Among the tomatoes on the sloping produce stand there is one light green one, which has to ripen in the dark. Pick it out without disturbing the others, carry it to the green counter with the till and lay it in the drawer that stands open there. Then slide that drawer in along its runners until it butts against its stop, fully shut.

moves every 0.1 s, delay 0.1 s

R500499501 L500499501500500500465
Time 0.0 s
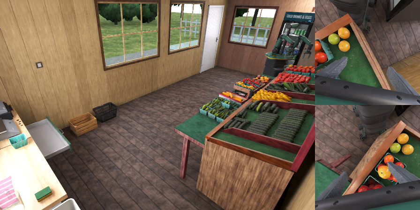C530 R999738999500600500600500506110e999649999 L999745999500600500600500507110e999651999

L496500501499502500500
L491502502499505500500
L484506503498508500500
L478510504497512500500
L474513504497515500500
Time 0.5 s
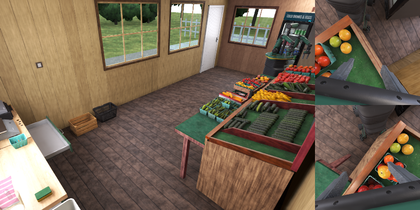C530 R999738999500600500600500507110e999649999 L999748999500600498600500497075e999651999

L471513505497517500500
L470514505496517501500
L470514504496517501500
L470514504496517501500
L471514504496517500500
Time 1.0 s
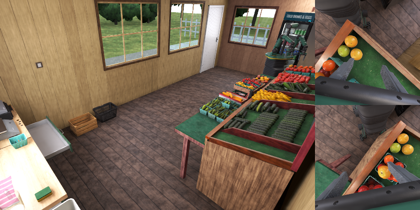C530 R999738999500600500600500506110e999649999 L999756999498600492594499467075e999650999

L473513504496517500500
L476513504497517501500
L478513504497517501500
L481512503496517501500
L482512503496517500500
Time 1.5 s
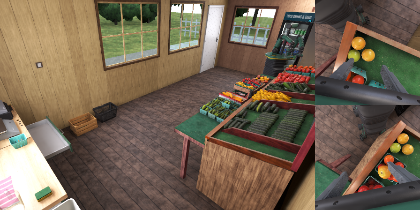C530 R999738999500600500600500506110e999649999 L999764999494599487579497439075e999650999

L484512503496517500500
L481516503496517501500
L477525504497516501500
L476532504497515501500
L480536503497514500500
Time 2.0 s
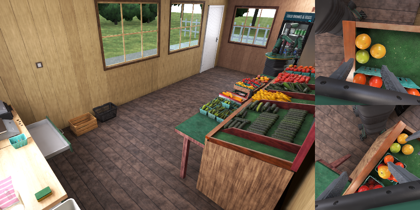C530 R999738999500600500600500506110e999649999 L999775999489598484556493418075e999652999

L487532502497512500500
L494523502497509501500
R500498502 L498512502498506501500
L500504502
hold
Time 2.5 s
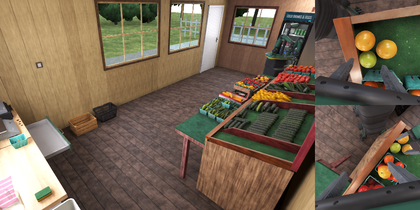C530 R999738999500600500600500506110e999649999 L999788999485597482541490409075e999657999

hold
hold
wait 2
L501497502
hold
hold
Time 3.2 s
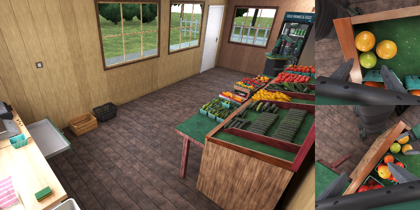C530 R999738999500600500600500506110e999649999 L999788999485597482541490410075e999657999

hold
L498506497499500501500
L497513494499500502500
L497517493499500502500
L497517493499500502500
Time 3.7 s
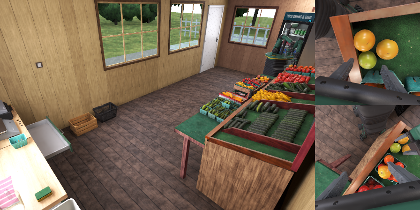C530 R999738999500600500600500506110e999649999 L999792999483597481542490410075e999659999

L497515496
L497512498
L498509498
L499507496
L500503494
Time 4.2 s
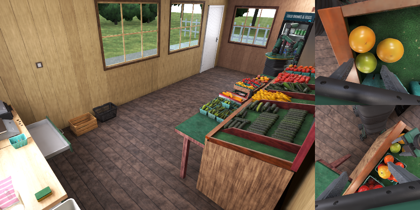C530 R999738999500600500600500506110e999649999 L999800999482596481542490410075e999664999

L502499493
L502497493
L502497492
L502497491
L503498491
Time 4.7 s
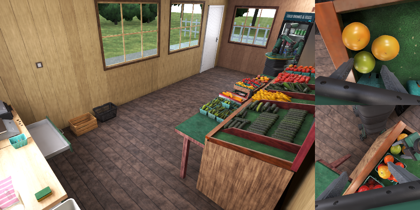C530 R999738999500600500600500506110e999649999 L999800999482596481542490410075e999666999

L503498492
L502497492
L501497497
L500497502
L498497506
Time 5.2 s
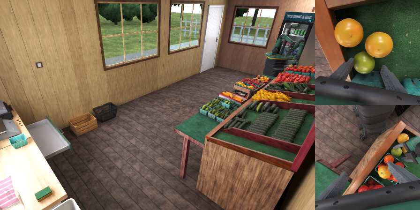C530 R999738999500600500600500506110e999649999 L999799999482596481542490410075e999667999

L497498509
L498499507
hold
hold
hold
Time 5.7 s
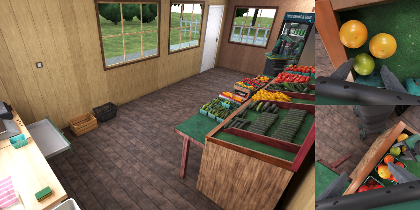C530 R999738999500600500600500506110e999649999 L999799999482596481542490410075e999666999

hold
hold
hold
hold
L499499502498505500500
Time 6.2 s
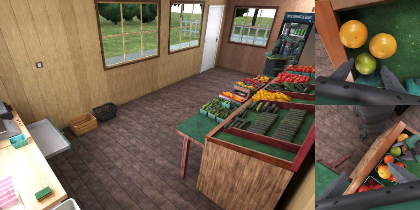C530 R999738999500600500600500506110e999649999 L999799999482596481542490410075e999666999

L499500503497511499500
L499501503497514499500
L499502502496514499500
L498504502496512499500
L497507502497510499500
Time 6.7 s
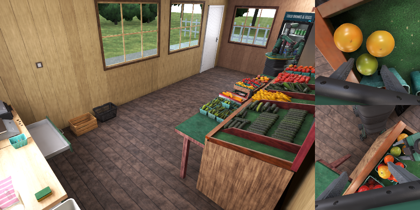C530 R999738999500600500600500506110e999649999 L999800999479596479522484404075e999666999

L497508500498506500500
L498509499
L498508499500500500500
L498507499
L499504499
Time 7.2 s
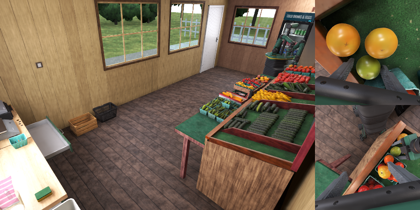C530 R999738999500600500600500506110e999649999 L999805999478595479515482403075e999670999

L500501501
hold
hold
L500498501500500500497
L500498501500500500496
hold
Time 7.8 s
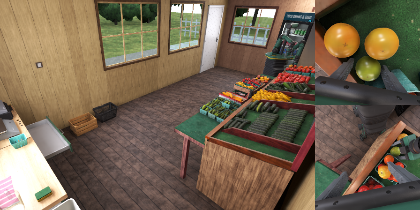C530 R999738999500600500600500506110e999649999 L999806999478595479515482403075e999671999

L500499501500500500497
hold
L500499501500500500497
hold
L500499501500500500497
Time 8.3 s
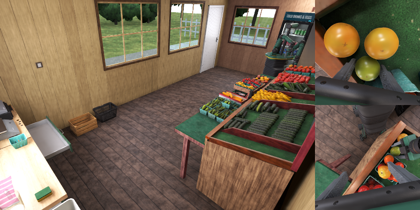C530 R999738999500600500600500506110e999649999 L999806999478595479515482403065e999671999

hold
L500498501499500500497
hold
L500499501500500500500
hold
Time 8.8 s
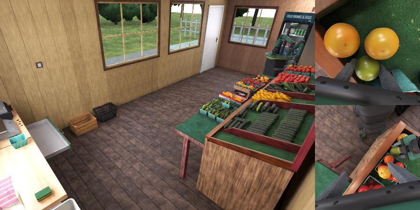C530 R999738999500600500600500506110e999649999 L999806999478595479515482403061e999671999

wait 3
L500497501
L502491502
L503484504
L505479506
L506473507
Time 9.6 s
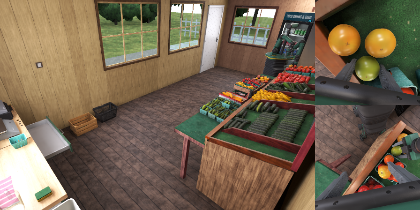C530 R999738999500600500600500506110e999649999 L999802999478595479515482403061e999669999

L507466508
L509461508
L515459507500498501500
L519461505500495501500
L520469502500490502500
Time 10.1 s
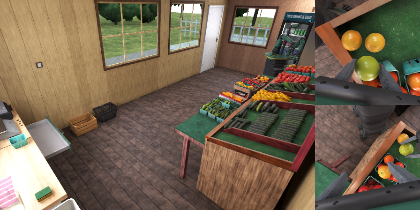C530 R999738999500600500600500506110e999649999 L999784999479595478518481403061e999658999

L519476499501485502500
L521478497501482503500
L523478496500482503500
L525478497500482502500
L526478497500482502500
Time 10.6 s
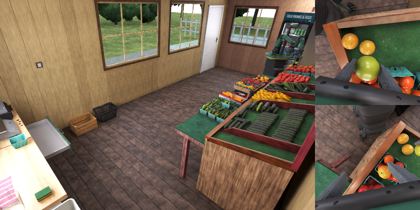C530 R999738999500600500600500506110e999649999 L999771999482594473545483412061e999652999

L526478497500482503500
L525479497500483503500
L525478496500483502500
L525478496500482502500
L525479497500483502500
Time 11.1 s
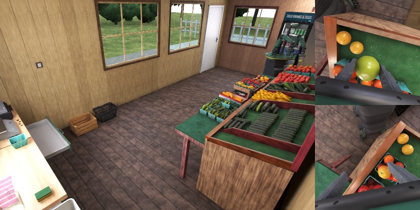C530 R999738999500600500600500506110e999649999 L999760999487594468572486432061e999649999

L523481498500484502500
L518484498500487502500
L512489499500491501500
L506493500
hold
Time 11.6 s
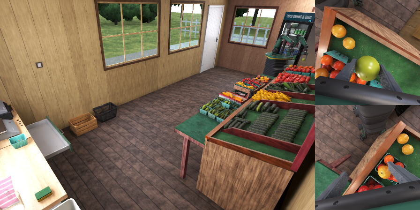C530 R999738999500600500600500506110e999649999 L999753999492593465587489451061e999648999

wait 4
L499499501
hold
hold
hold
B497498500
B489494499
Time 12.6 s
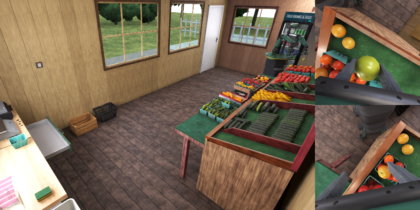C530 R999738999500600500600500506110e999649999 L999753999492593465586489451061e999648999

B478488498
B467481497
L494495507 B458476497
B451473497
B448471496
